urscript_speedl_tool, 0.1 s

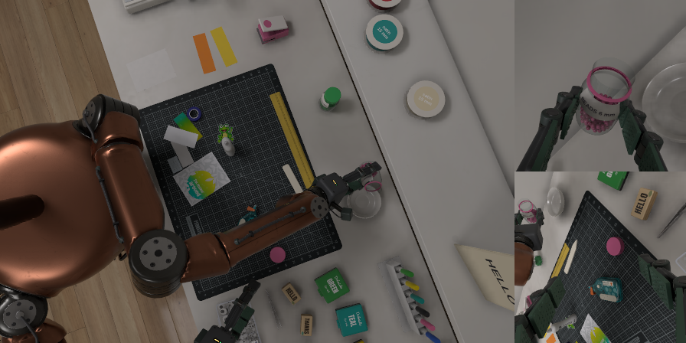R -20 888 -229, 47 71 53, -14 65 -74, 99. L 306 977 87, 83 43 36, -19 82 -55, 51. Camera 1067, 0 100 10, 100 0 0

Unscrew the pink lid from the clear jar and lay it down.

speedl(in_tool([0.000, 0.000, 0.000, 0.00, 0.00, 0.00]), a=5) # right
rq_move(72) # right
speedl(in_tool([0.000, 0.000, 0.000, 0.00, 0.00, 0.00]), a=5) # left
rq_move(178) # left
